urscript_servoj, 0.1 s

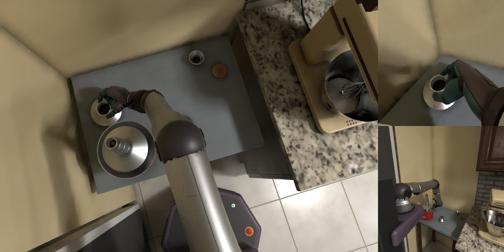R joints 13 92 7 56 -86 -38 98, 707 74 823, 0 71 -71, 100 1 0, 30, tips 15 15 124, 16 77 125, 6 43 72, -10 40 63, -21 39 57. Torso joints 850. Base. Camera 345 -60 1803, 15 -9 -98, -52 -85 0
servoj([0.2259, 1.6061, 0.1285, 0.9714, -1.5040, -0.6625, 1.7057])
rq_move(175)
set_thumb([0.015, 0.015, 0.124])
set_index([0.016, 0.077, 0.125])
set_middle([0.006, 0.043, 0.072])
set_ring([-0.010, 0.040, 0.063])
set_little([-0.021, 0.039, 0.057])
set_torso([0.850])
set_base([0.000, 0.000, 0.0000])

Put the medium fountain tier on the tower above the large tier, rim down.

servoj([0.2304, 1.5318, 0.1297, 1.0473, -1.4967, -0.6593, 1.7014])
rq_move(215)
set_thumb([0.016, 0.032, 0.121])
set_index([0.016, 0.060, 0.123])
set_middle([0.006, 0.043, 0.069])
set_ring([-0.010, 0.040, 0.060])
set_little([-0.020, 0.039, 0.055])
